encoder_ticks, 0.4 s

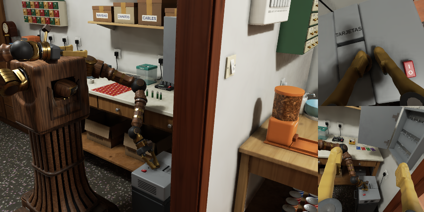R joints 147 61 57 112 8 -37 115, 411 -115 1193, 18 98 -10, 98 -18 -6, 100. L joints 69 37 61 87 10 45 106, 547 229 548, 67 0 -74, 0 -100 0, 14. Torso joints 257. Camera 1342 -837 1384, -55 76 -35, 81 59 1
3720,2747,2697,3326,2144,1627,3352,100,2828,2466,2746,3042,2156,2557,3256,14,257

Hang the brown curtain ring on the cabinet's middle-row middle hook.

3720,2747,2698,3325,2145,1627,3352,100,2827,2345,2758,2963,2222,2588,3241,14,257
